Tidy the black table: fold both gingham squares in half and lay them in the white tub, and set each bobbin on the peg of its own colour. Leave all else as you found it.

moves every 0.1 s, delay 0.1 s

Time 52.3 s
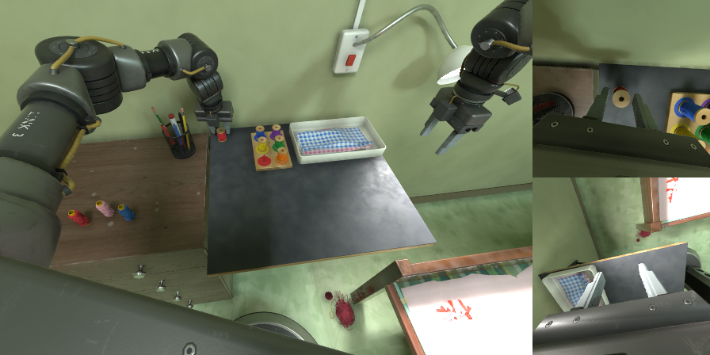C552 R609603359500600500514500401060e610520297 L460633406501597526600500496042e422548343

L500505499500500500460
L500501500500500500461
hold
hold
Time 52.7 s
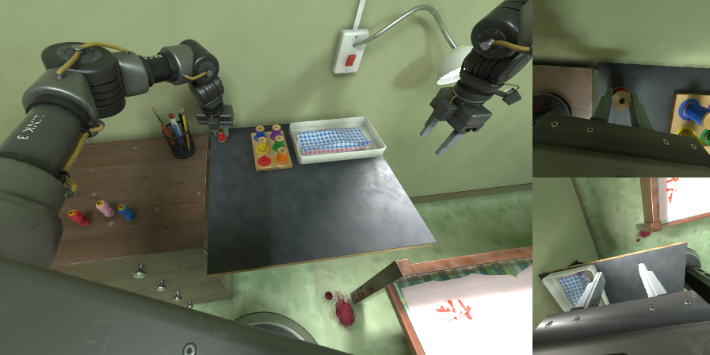C552 R609603359500600500514500401060e610520298 L460635406501597526600500497029e422551343

hold
hold
L500479500
L501459499
L506450496500502500500
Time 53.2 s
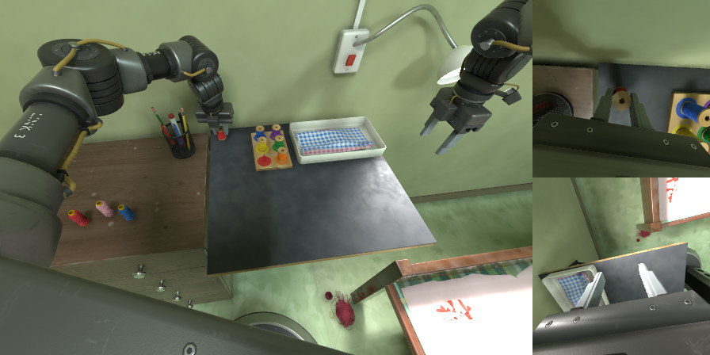C552 R609603359500600500514500401060e610520297 L460630406501597526600500496029e422549343

L513461489500505500500e500473498
L525477480500510500500
L536492472500514500500
L543500467500516500500
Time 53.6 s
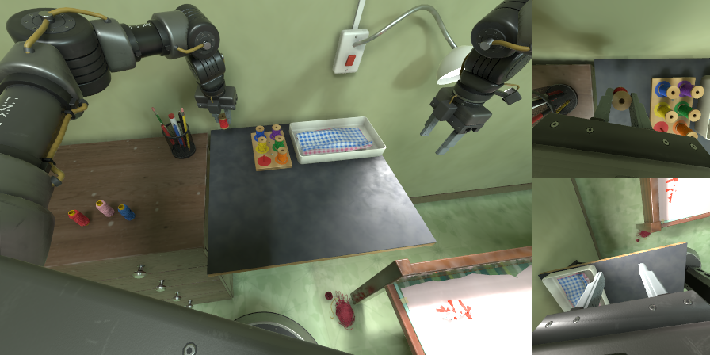C552 R609603359500600500514500401060e610520298 L467617400503596526599500487029e421539342

L545501466499517500500
L545501466499518500500
L544501466500517500500
L544501466500517500500e520498502
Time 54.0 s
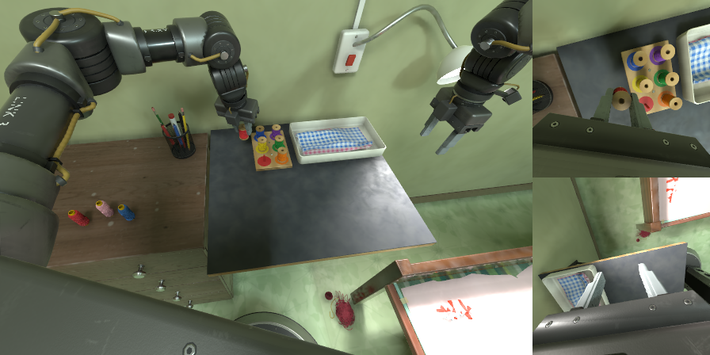C552 R609603359500600500514500401060e610520298 L484617387509597524593500464029e425539343

L541504468499516500500e521499502
L528511478499511500500e516505502
L514517489500505499500e506509501
L503514497e502509501
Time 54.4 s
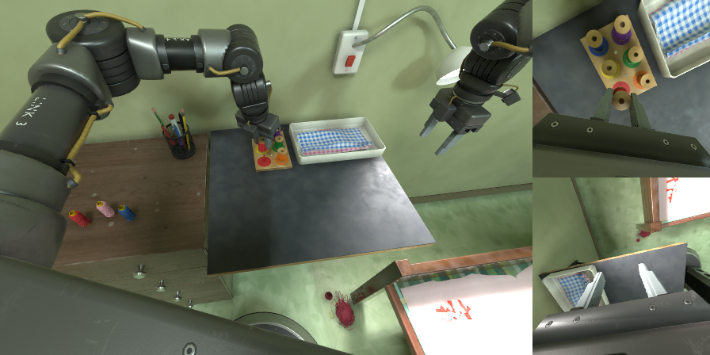C552 R609603359500600500514500401060e610520298 L498620376513597522585500448029e432540344

hold
L499499500500500500500
hold
hold
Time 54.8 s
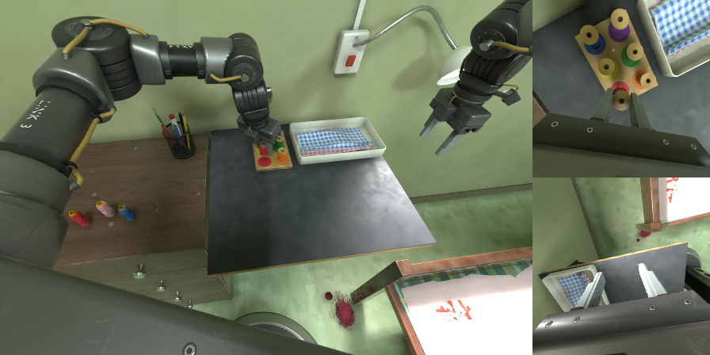C552 R609603359500600500514500401060e610520298 L499623376514597522585500447029e433542344

hold
L500507500
L500514500
L500521500
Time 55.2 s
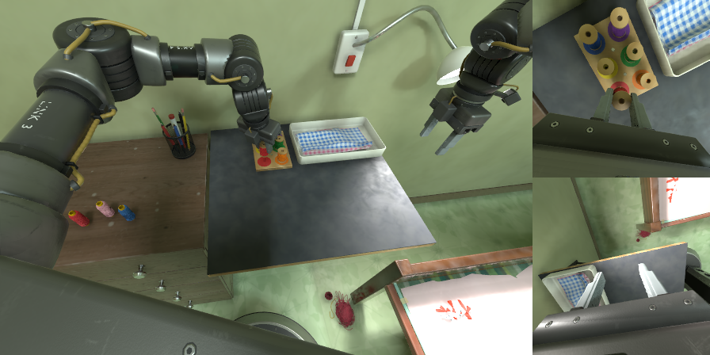C552 R609603359500600500514500401060e610520298 L499624376514597522585500447029e433542344

L500523500
L500517500
L500509500500500500514
hold
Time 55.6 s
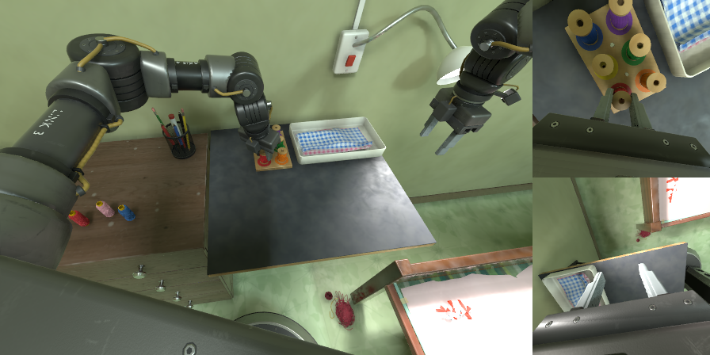C552 R609603359500600500514500401060e610520297 L499632376514597522585500447029e433548344

hold
hold
hold
hold
L500481500
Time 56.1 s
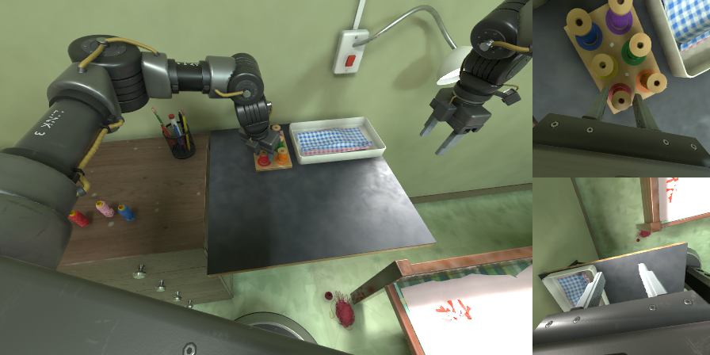C552 R609603359500600500514500401060e610520298 L499632376514597522585500447043e434548344

L499464498500500500517
L493458489e488471497
L486467478e481469495
L480474470e478471494
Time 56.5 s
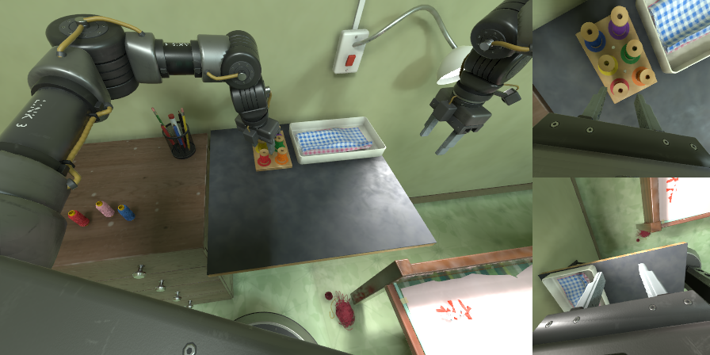C552 R609603359500600500514500401060e610520298 L498621374514597522585500447049e431541344

L478477466e476469492
L477479464e476469490
L478481465e477474490
L485487477
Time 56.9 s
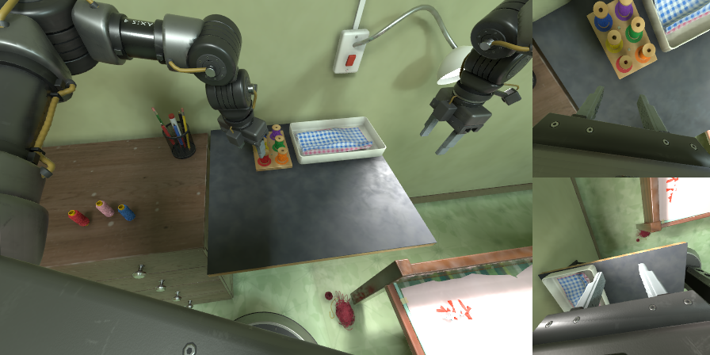C552 R609603359500600500514500401060e610520298 L490611362514596522585500447060e422529341

L494495490
hold
hold
hold
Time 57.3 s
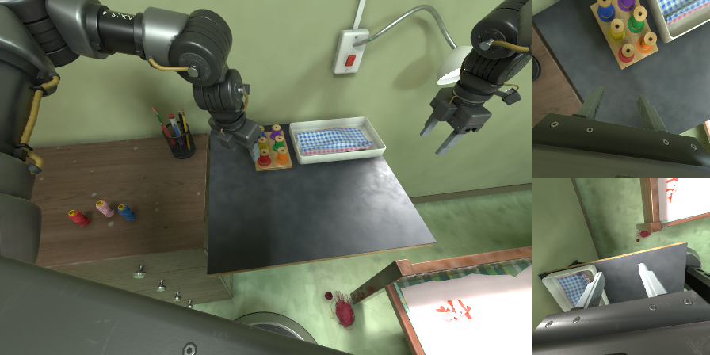C552 R609603359500600500514500401060e610520298 L486608356514597522585500447060e419525339

hold
hold
hold
hold
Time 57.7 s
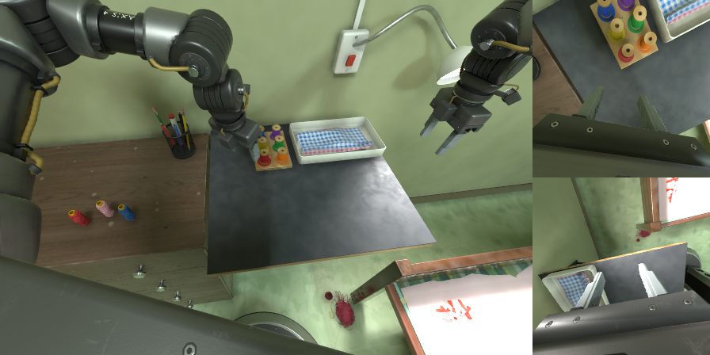C552 R609603359500600500514500401060e610520298 L486608356514597522585500447060e419525339

hold
hold
L500499499
hold
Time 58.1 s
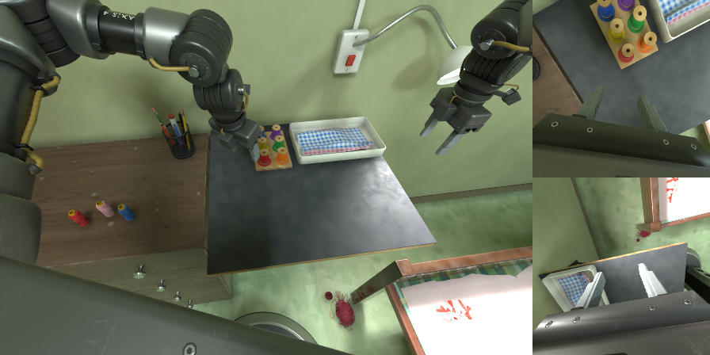C552 R609603359500600500514500401060e610520298 L486608356514597522585500447060e419525339

hold
hold
hold
hold
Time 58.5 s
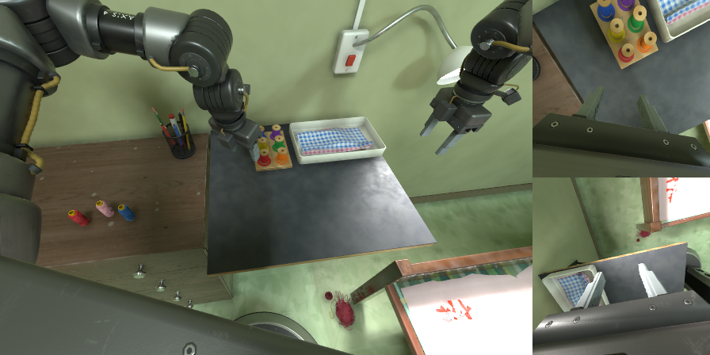C552 R609603359500600500514500401060e610520298 L486608356514597522585500447060e419525339

done
